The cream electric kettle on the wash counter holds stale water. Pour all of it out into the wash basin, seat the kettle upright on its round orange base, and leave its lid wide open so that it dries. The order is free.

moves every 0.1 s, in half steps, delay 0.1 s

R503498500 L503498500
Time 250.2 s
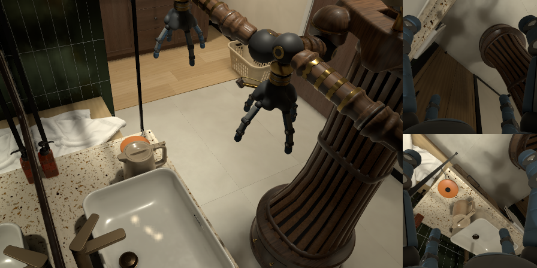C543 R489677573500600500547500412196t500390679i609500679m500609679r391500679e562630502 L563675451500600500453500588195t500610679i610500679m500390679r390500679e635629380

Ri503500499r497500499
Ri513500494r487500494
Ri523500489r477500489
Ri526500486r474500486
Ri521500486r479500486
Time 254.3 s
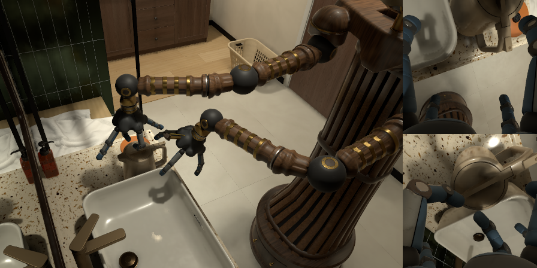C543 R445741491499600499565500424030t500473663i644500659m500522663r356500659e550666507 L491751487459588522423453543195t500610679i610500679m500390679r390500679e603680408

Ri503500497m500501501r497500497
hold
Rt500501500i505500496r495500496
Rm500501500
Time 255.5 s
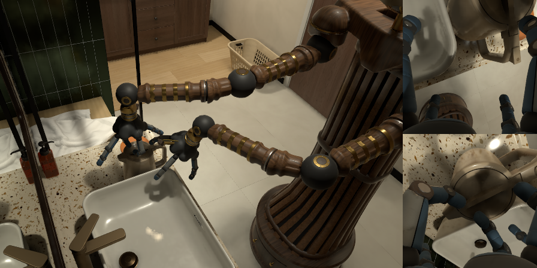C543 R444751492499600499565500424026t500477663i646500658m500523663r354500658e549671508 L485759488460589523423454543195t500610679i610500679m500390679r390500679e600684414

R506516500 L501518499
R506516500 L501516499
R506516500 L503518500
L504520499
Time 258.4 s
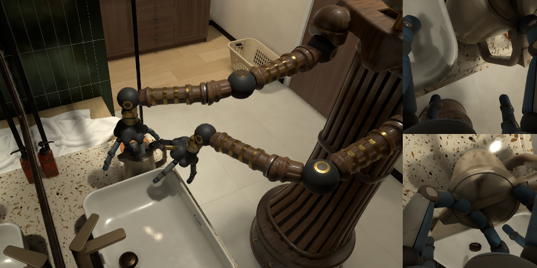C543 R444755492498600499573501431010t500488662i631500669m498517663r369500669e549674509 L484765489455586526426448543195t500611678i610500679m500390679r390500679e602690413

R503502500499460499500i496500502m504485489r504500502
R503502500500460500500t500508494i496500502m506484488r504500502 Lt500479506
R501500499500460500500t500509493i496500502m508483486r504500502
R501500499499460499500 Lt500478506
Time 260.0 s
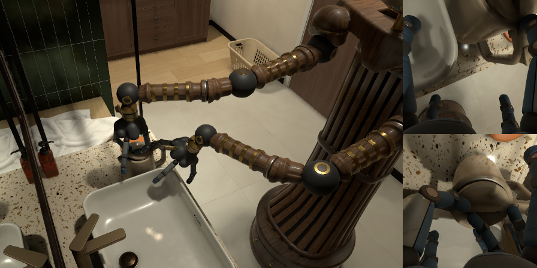C543 R445750492499600498599501483011t500488663i616500677m489518664r384500676e549671508 L484765489455585527426447542195t500612678i610500679m500390679r390500679e602690413

Rt497511490
Rt497511490 Lt500472506
Rt498509492m515481484
R503500503t499503498m504493496 Lt500472506
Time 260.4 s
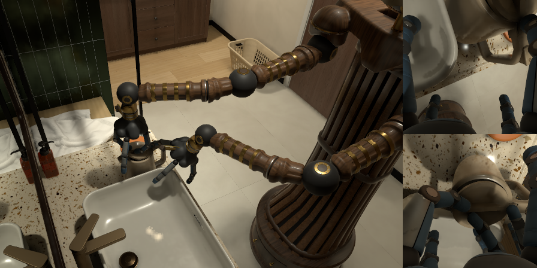C543 R445750492499600498599501483011t500488663i616500677m489518664r384500677e549671508 L484765489454585527426447542195t500611678i610500679m500390679r390500679e602690413

R503504503t500499500m500501500 L509520498t500472506
Rt500498500 L507504499
R503496503t500497500m500503500 L507482499
R504484502t500492500i513500493m504506499r487500493 L513464496
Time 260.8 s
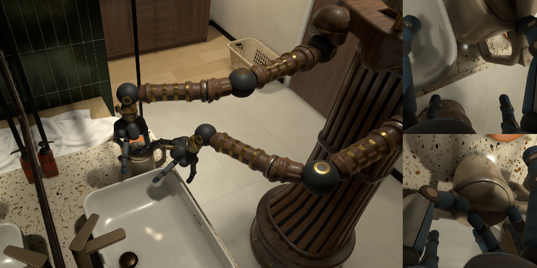C543 R445751492499600498599501484012t500487662i615500677m489518664r385500677e549671508 L484764489455585527426448542195t500607679i610500679m500390679r390500679e602689413

R507474502t500488500i517500491m507510499r483500491 L526452495493498490500t500483504
R515470502498502504500t500487500i517500490m508510499r479500487 L547460492495496491500t500495501
R527472505495506510500i516500489m506506500r484500489 L564472487495496494500t500518497
R532474508494510514500i513500490r487500490 L577486483495496494500t500523495
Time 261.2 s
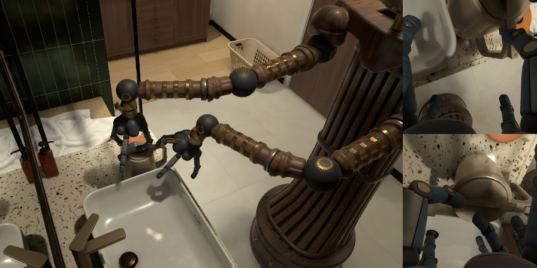C543 R445747492498600497599501484033t500475663i631500669m496527663r368500669e552669505 L489756488459588523423453543175t500585685i610500679m500390679r390500679e602682410

R534478510494510514500i511500491m502501500r491500493 L584488482497496494500t500520495
R524488508497508508500t500499500e528508471 L584492485497496494500
R511498503500504503500e506512495 L581492485497496494500
R503502503e491508508 L568494489497498494500
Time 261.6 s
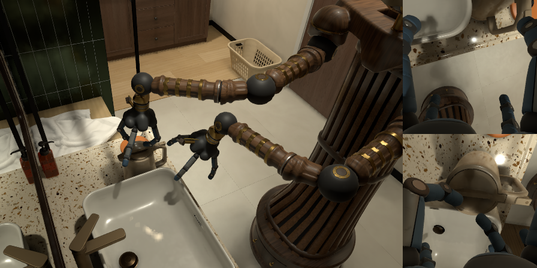C543 R451742494489599493597509477040t500471663i644500659m500530663r355500658e563666491 L507753484461590519420456541195t500609679i610500679m500390679r390500679e609679399

L553496492497498494500
L531496496
hold
hold
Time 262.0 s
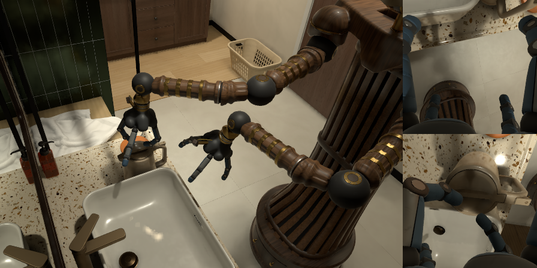C543 R451742494489599493597509477040t500470663i645500658m500530663r354500658e563666491 L518753482463591517418459540195t500610679i610500679m500390679r390500679e614678393

L501498501
hold
hold
hold
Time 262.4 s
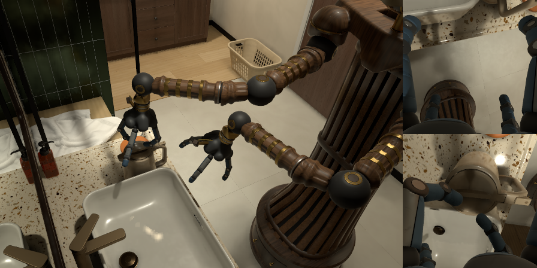C543 R451742494489599493597509477040t500470663i645500658m500530663r354500658e564666491 L518753482463591517418459540195t500610679i610500679m500390679r390500679e614678393

hold
L503498503
hold
hold
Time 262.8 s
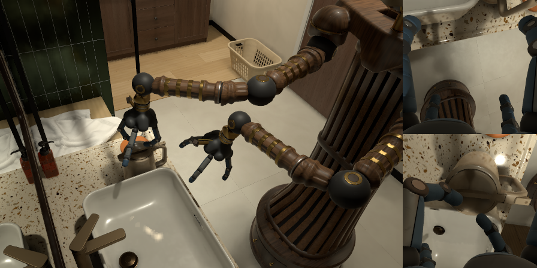C543 R451742494489599493597509477040t500470663i645500658m500530663r354500658e564666491 L518753482463591517418459540195t500610679i610500679m500390679r390500679e614677393

hold
Rt500495505i498500502m500505504r502500502
Rt500475515i488500509m500523513r512500509
Rt500446519i475500516m500550519r525500516
Rt500435511i469500518m500567512r530500517
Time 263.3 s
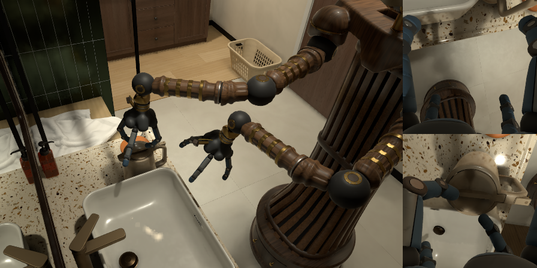C543 R451742494489599493597509477070t500454674i638500664m500544672r362500664e564666491 L518752482463591517418459540195t500610679i610500679m500390679r390500679e614677393

Rt500448501i476500512r524500512
Rt500472496m500533496
Rt500489497
hold
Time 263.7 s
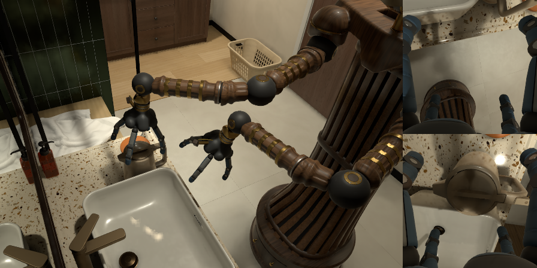C543 R451742494489599493597509477194t500392680i611500678m500606680r389500679e564666491 L518752482463591517418459540195t500610679i610500679m500390679r390500679e614677393

hold
hold
R501508501499502501500t500508500i495500500m500497500r504500500 L505490479500496500500
R501516504499506501500t500513500i490500500m500491500r510500500 L507478458500492500500
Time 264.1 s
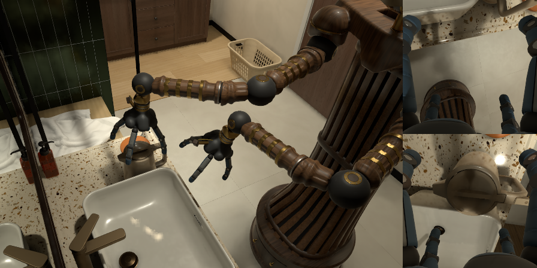C543 R451743494489599493597509477196t500390679i610500679m500609679r390500679e564666491 L518752482463591517418459540195t500610679i610500679m500390679r390500679e614677393

R503520503500508500500t500511500i488500500m500489500r511500500 L510464434501490499500
R501518501501506501500t500508500i488500500m500489500r511500500 L513458420500488497500
R501520501500504503500t500505500i488500500m500490500r511500500 L514452409500484497500
R503522503499504501500t500504500i488500500m500489500r511500500 L514450406500484497500
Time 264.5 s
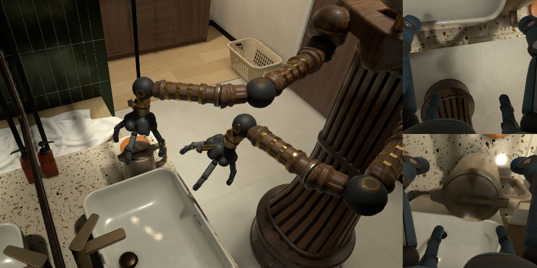C543 R450747494488599494595510472172t500405679i595500679m500596679r404500679e564669491 L520745466463592514414460532195t500610679i610500679m500390679r390500679e620673385

R503526503t500505500i495500500m500490500r509500500 L512450407499484496500
R501528501t500506500i496500500m500496500r504500500 L512450407499484496500
R501528501i499500500m500501500r499500500 L512452407499484496500
R503526503t500502500i489500500m500492500r509500500 L512452407500484497500
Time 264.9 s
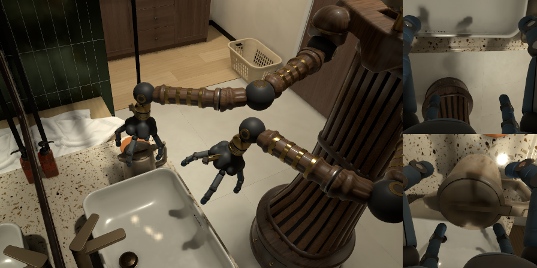C543 R450754494488599493595510471155t500412679i587500679m500586679r413500679e563672492 L523734445464593509410462521195t500610679i610500679m500390679r390500679e631667376

R503524503t500499500i499500500m500499500r501500500 L514452409500484497500
R503524503t500501500i499500500 L514452409497484497500
R503522503t500503500i504500500m500502500r498500500 L512450407497484497500
R503520503 L512450407499484496500
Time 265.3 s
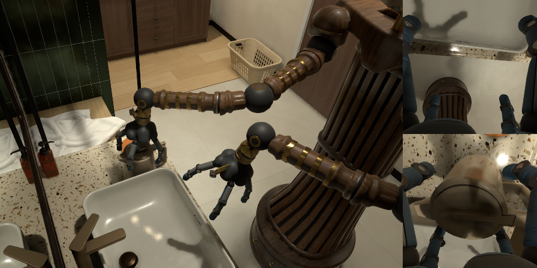C543 R450760495488599493595510471153t500413679i583500679m500585679r415500679e563675492 L526723423465593505407464510195t500610679i610500679m500390679r390500679e641660369

R501520501 L512450407499484496500
R501518501 L512452407500484497500
R503510503 L512452407499484499500e523486490
L512450410497484497500
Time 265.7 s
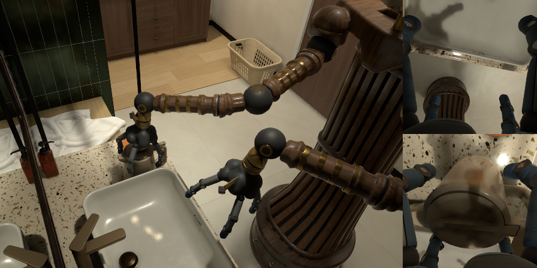C543 R450764494488599493595510471150t500415679i584500679m500585679r415500679e563678493 L528713402466594501406466499195t500610679i610500679m500390679r390500679e649654365

L512452413499484496500
L510456420500486497500
L510466440499488499500
L507478461497492500500
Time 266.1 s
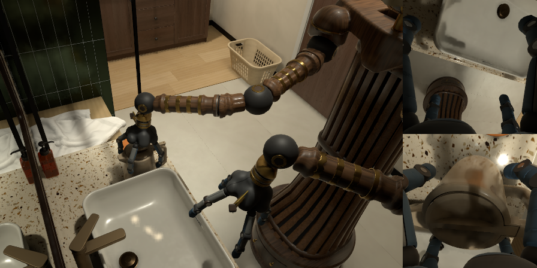C543 R450764494487599493595510471150t500415679i585500679m500585679r415500679e563678493 L531703383469595497406469488195t500610679i610500679m500390679r390500679e654650364

L502486482
hold
L501498504
hold
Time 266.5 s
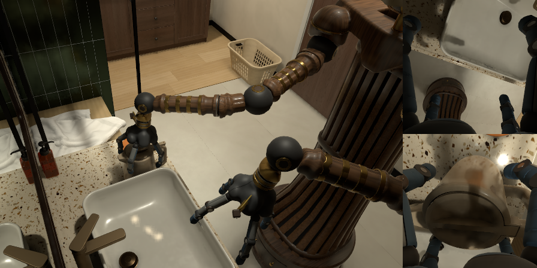C543 R450764494487599493595510471150t500415679i585500679m500585679r415500679e563678493 L531701379469595496406468486195t500610679i610500679m500390679r390500679e656648363

hold
hold
hold
R500498503 L500498506
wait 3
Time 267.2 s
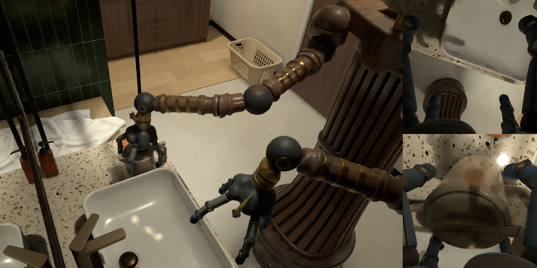C543 R450764494487599493595510471150t500415679i585500679m500585679r415500679e563678493 L531701379469595496406468486195t500610679i610500679m500390679r390500679e656648363

Rt500507500i495500500m500496500r504500500
Rt500512500i489500500m500490500r510500500
Rt500511500i488500500m500489500r511500500
Rt500507500i488500500m500489500r511500500
Ri488500500m500489500r511500500
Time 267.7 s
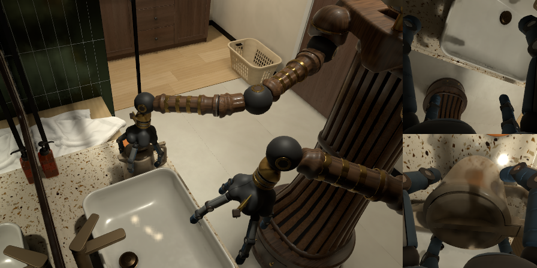C543 R450764494487599493595510471132t500426679i576500679m500577679r423500679e563678493 L531701379469595496406468486195t500610679i610500679m500390679r390500679e656648363

Rt500503500i499500500m500501500r499500500
Rt500500499i489500499m500489499r511500499
Rt500509499i476500497m500476497r524500497
Rt500517498i465500493m500465493r536500493
Rr534501493
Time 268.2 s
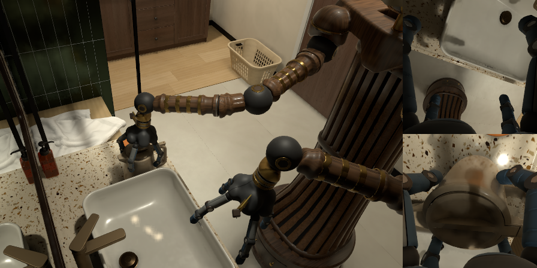C543 R450764494488599493595510471126t500428679i571499679m500573679r427500679e563678493 L531701379469595496406468486195t500610679i610500679m500390679r390500679e656648363

Ri467502493m500468494
hold
hold
R500476506
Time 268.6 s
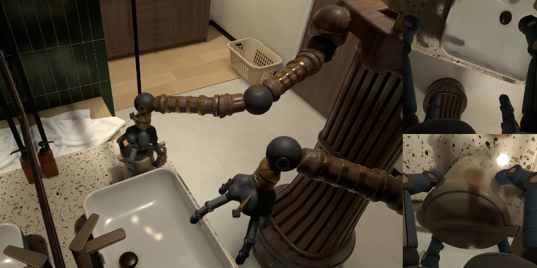C543 R450764494487599493595510471124t500428679i570499679m499572679r427499679e563678493 L531701379469595496406468486195t500610679i610500679m500390679r390500679e656648363

R500452506
R503422503500496500500
R504396502500488500500 L506494503
R504382502500474500500
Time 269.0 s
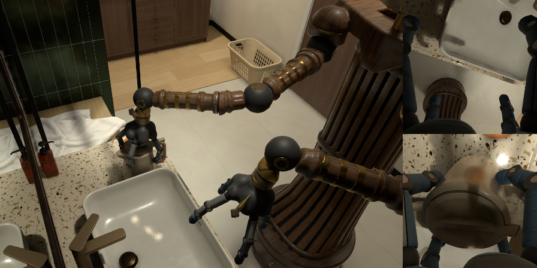C543 R450757495488599493595510472124t500428679i570499679m500572679r427499679e563673492 L531702379469595496406469486195t500610679i610500679m500390679r390500679e656648363

R504382502500462500500
R506396497501454499500
R506410492503448500500
R508432482504448499500
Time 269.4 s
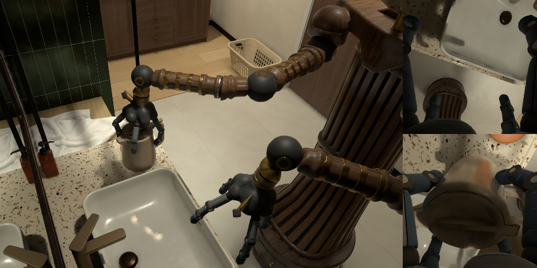C543 R451733494490599491599510498124t500428679i570499679m500572679r427499679e563661492 L531701379469595496406468486195t500610679i610500679m500390679r390500679e656648363

R512450475507448499500
R515466470507448499500
R517476465507450499500
R518484464508450500500
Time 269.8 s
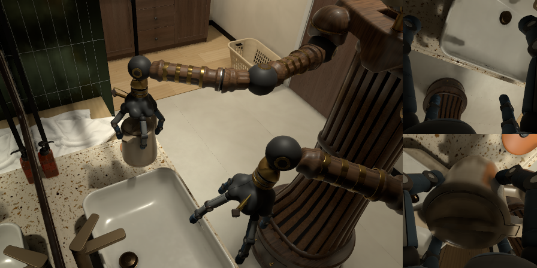C543 R453723488494600492592509538124t500428679i570499679m500572679r427499679e563655493 L531701379469595496406469486195t500610679i610500679m500390679r390500679e656648363

R520486463508448500500
R520486463508448500500
R519486461507450499500
R518486464507450499500
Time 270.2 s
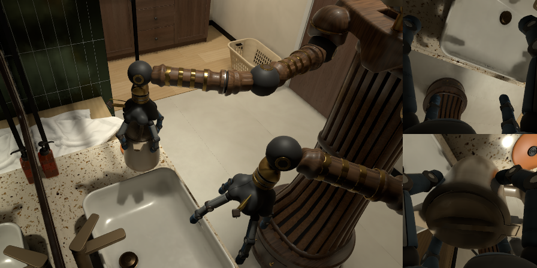C543 R456721479496600497570505572124t500428679i570499679m500572679r427499679e564655491 L531701379469595496406468486195t500610679i610500679m500390679r390500679e656648363

R518486467508450500500
R518484464510450502500
R517484462510450502500
R510486464511450506500m499469494r534500494
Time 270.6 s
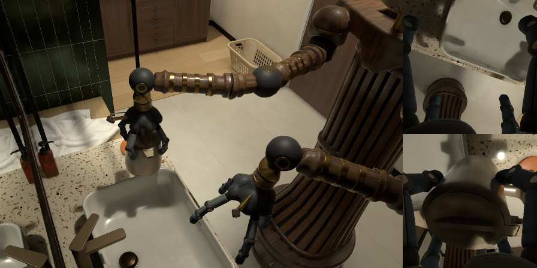C543 R460720471496600502537499593124t500428679i570499679m500572679r427499679e566655489 L531701379469595496406468486195t500610679i610500679m500390679r390500679e656648363

R500488465512452510500
R490490466514454515500
R481492471516454520500
R477492469516456523500
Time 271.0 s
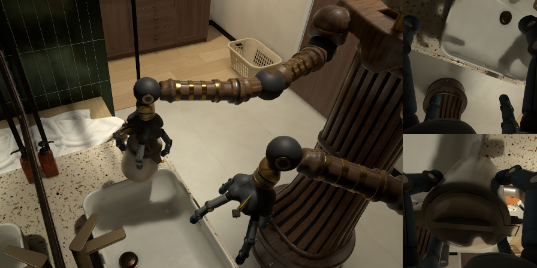C543 R459719462488599509500491600124t500428679i570499679m499571679r427498679e568657487 L531701379469595496406468486195t500610679i610500679m500390679r390500679e656648363

R476492468517456525500
R476492468517458528500e522534483
R479494462514460530500
R480496461511462536500
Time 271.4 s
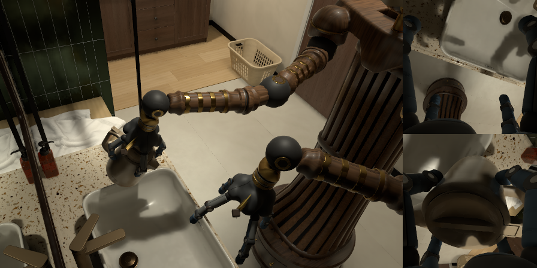C543 R452719454467593514470476592124t500428679i570499679m498571679r427498679e574662482 L531701379469595496406468486195t500610679i610500679m500390679r390500679e656647363

R482494460510464540500
R487492463510470540500i469502493m502470494r535503493
R494494470508476539500
R501496480506482536500
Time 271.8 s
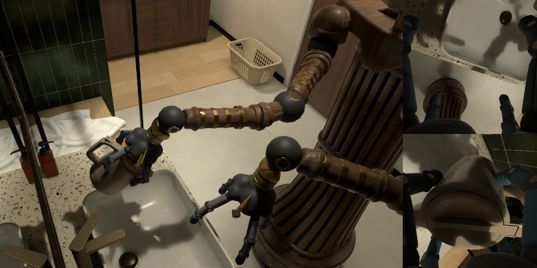C543 R447719444441581508455459579124t500428679i569499679m498571679r427498679e587671474 L531701379469595496406468486195t500610679i610500679m500390679r390500679e656647363

R507494490503488533500
R511494498502494528500
R514496501502496526500
R515496502500498524500
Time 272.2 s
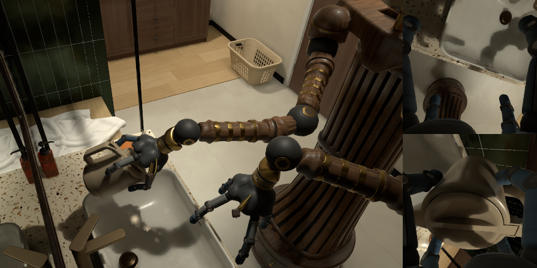C543 R447720440425566503457447573124t500428679i569498679m499570679r427498679e600681469 L531701379469595496406469486195t500610679i610500679m500390679r390500679e656647363

R514498503500498524500
R514498503502500523500
R517498504502500523500
R517498504500500524500
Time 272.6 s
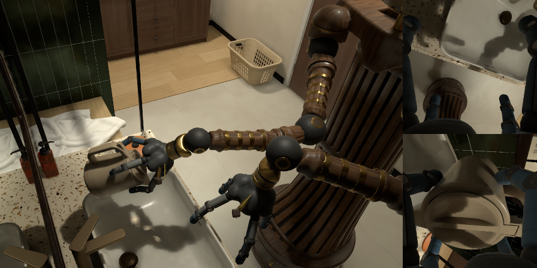C543 R449720440416554502464440572124t500427679i569498679m499570679r427498679e609690468 L531701379469595496406468486195t500610679i610500679m500390679r390500679e656647363

R517500504500500524500
R515500505502500523500
R515500505502500523500
R517500506500500524500
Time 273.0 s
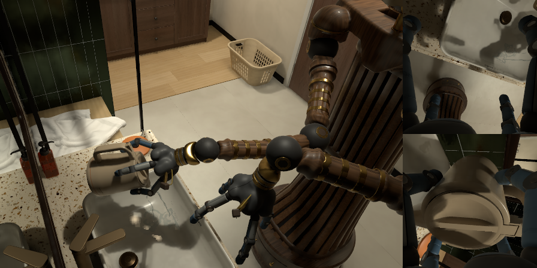C543 R451721440409541502473435571124t500427679i569498679m499570679r426498679e616701469 L531701379469595496406468486195t500610679i610500679m500390679r390500679e656647363

R517502504500500524500
R517502506500502524500
R518502505500500524500
R517502504500500524500
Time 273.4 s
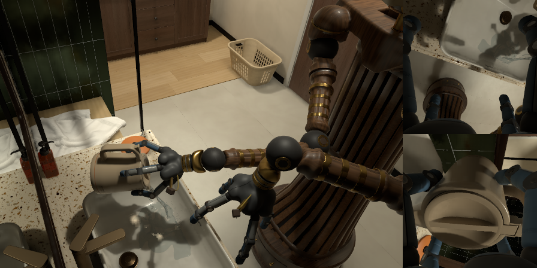C543 R454722440404527503483432571124t500427679i569498679m499570679r426498679e621713473 L531701379469595496406468486195t500610679i610500679m500390679r390500679e656647363

R517502504502500523500
R517500506502500523500
R517500506500500524500i469501493m501471495
R517498506499500523500
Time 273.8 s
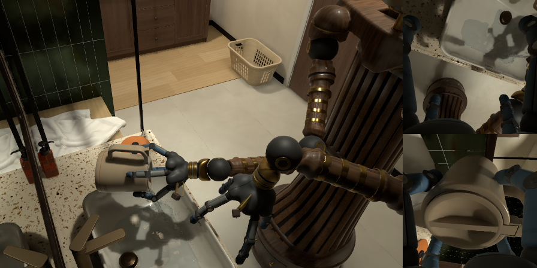C543 R458723439401512503493430571124t500427679i569498679m499570679r427498679e623727480 L531701379469595496406468486195t500610679i610500679m500390679r390500679e655647363

R518496505501500521500
R517494504502500523500
R517496504500500524500
R515494505500500524500
